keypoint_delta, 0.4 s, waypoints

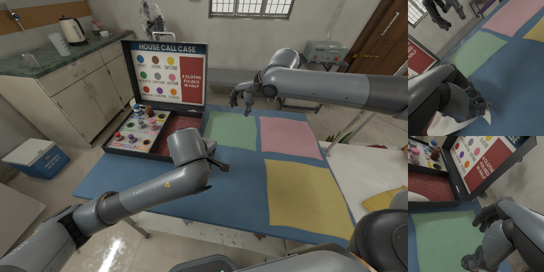R 147 359 505, 0 100 -1, -51 1 86, 58, tips 17 10 123, 27 84 124, 6 84 125, -13 40 67. L 13 446 301, 0 100 -2, -33 -2 -94, 0, tips 16 -35 125, 24 -52 125, 6 -51 124, -14 -43 56. Base. Head -11 46. Camera 521, 0 72 70, 100 0 0

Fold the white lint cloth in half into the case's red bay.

R500500500502500496498500504t500500500i500499500m500500500r500500499 L515505485499500499499500499t502478493i499512496m500508496r500500500 B500500500
